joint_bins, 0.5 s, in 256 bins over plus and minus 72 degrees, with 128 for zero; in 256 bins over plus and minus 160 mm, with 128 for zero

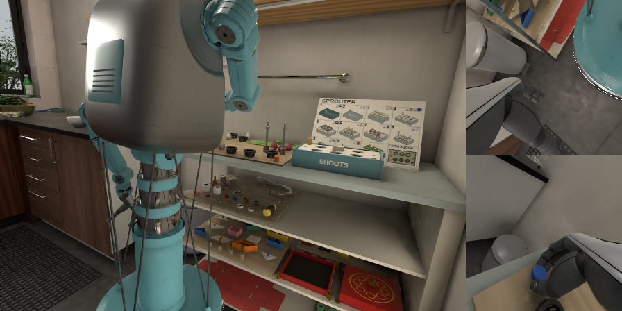R joints 59 -17 -92 70 21 -65 60, 389 226 786, 0 0 -100, 80 60 0, 25, tips 15 27 124, 24 67 125, 7 67 125. L joints -17 27 -38 58 -10 -25 49, 28 340 444, -54 17 -83, -84 -1 54, 96, tips 15 12 123, 21 -106 124, 4 -106 125. Torso joints 293. Base. Camera -438 -659 1007, 76 61 -23, 63 -78 4

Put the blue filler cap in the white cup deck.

135 131 135 143 133 115 126 24 128 129 128 128 127 128 127 127 127 128 128 128 128 128 128 128 255 128 128 128 128 128 128 128 128 128 128 128 128 128
